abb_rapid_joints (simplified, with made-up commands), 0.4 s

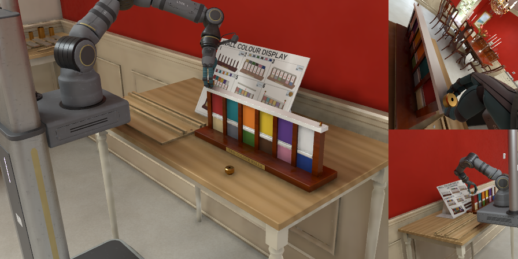R joints -18 50 -54 85 6 79 115, 422 -215 967, 1 -1 -100, -83 -55 0, 22, tips 6 21 104, 20 55 105, 5 56 106. Torso joints 579. Base. Camera -530 -1346 1461, 56 72 -41, 78 -63 -5
MoveAbsJ [-18.1,49.9,-54.1,85.0,5.7,78.9,114.5], v10, fine, tool0;
g_MoveTo 21.5;
Set_thumb [5.7,21.5,103.6];
Set_index [20.2,55.2,105.4];
Set_middle [5.2,56.1,105.5];
Set_torso [578.6];
Set_base [0.0,0.0,0.0];

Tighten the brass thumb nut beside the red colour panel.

MoveAbsJ [-19.1,46.7,-55.6,85.8,3.0,78.8,111.1], v50, fine, tool0;
g_MoveTo 41.7;
Set_thumb [11.2,8.5,103.6];
Set_index [19.8,68.1,105.4];
Set_middle [5.3,68.6,105.1];
